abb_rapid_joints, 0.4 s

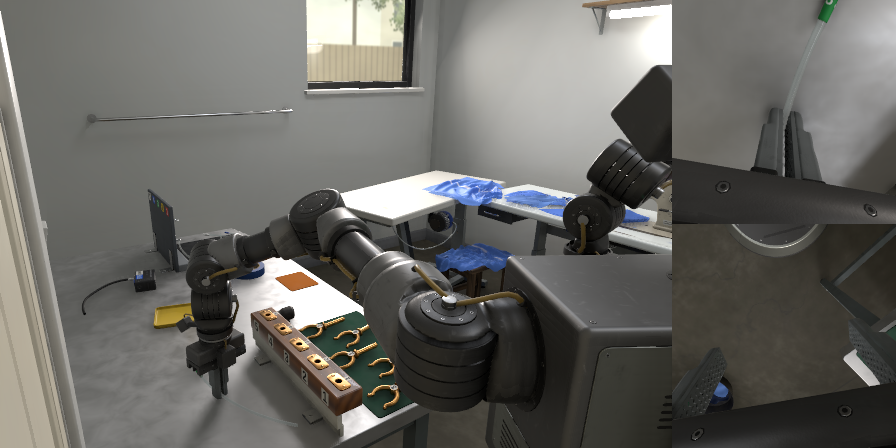R joints 123 5 -89 132 -69 27 -138, 315 -33 225, 0 0 -100, 0 100 0, 110. L joints 97 15 114 81 66 11 39, 463 606 12, 0 0 -100, 72 -70 0, 4. Torso joints 669. Base. Camera -379 395 641, 95 -3 -30, -4 -100 0
T_ROB_R: MoveAbsJ [123.1,4.7,-88.7,131.8,-69.3,26.6,-137.6], vmax, fine, tool0;
T_ROB_R: g_MoveTo 110.0;
T_ROB_L: MoveAbsJ [96.9,15.3,113.6,80.7,65.7,10.6,38.9], vmax, fine, tool0;
T_ROB_L: g_MoveTo 4.4;
Set_torso [668.6];
Set_base [0.0,0.0,0.0];

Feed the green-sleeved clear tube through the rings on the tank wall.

T_ROB_R: MoveAbsJ [122.3,5.4,-89.0,131.1,-69.1,25.7,-137.1], vmax, fine, tool0;
T_ROB_L: MoveAbsJ [88.7,13.0,100.2,77.3,79.8,0.9,45.3], vmax, fine, tool0;
T_ROB_L: g_MoveTo 0.0;
Set_torso [671.7];
